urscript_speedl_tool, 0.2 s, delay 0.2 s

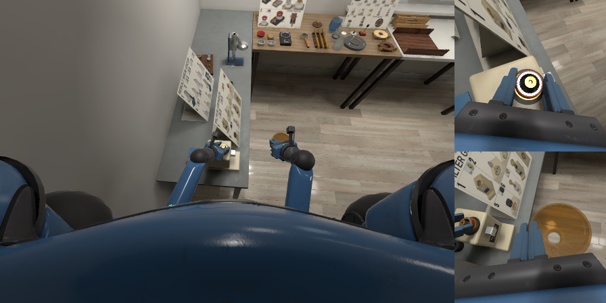R 212 679 359, -19 71 68, 97 0 26, 4. L -20 786 391, 42 70 57, 81 0 -59, 44. Base. Camera 988, 0 91 42, 100 0 0

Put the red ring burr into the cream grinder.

speedl(in_tool([0.000, 0.000, 0.000, 0.00, 0.00, 0.00]), a=5) # right
rq_move(244) # right
speedl(in_tool([0.000, 0.000, 0.000, 0.00, 0.00, 0.00]), a=5) # left
rq_move(93) # left
set_base([0.000, 0.000, 0.00])
